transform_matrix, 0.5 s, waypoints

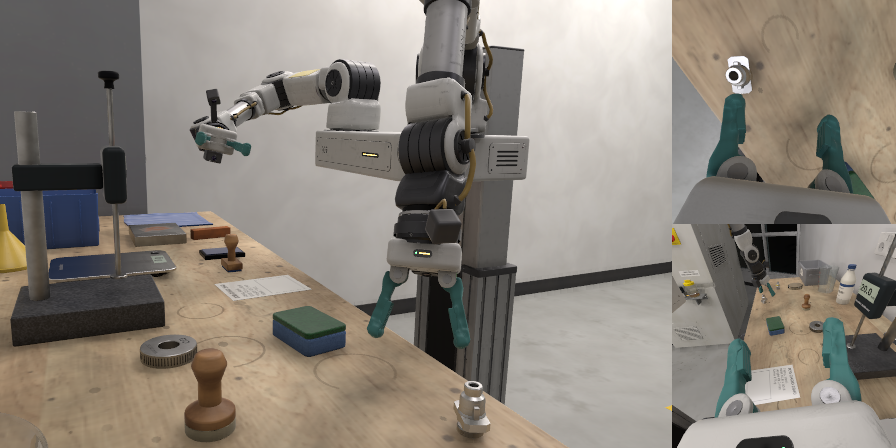R 389 -71 254, 7 99 -7, 97 -5 22, 72. L 335 508 86, 23 26 -94, 75 -67 0, 72. Camera 640 931 289, -43 -88 -18, -90 44 2
right matrix: -0.218 0.973 0.071 0.389 0.085 -0.054 0.995 -0.071 0.972 0.223 -0.071 0.254; gripper: 0.072
left matrix: 0.625 0.746 0.229 0.335 0.699 -0.666 0.261 0.508 0.347 -0.003 -0.938 0.086; gripper: 0.072

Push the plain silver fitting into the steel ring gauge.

right matrix: -0.218 0.973 0.071 0.388 0.085 -0.054 0.995 -0.070 0.972 0.223 -0.071 0.254
left matrix: 0.626 0.746 0.225 0.301 0.701 -0.666 0.254 0.557 0.340 -0.001 -0.940 0.069; gripper: 0.056
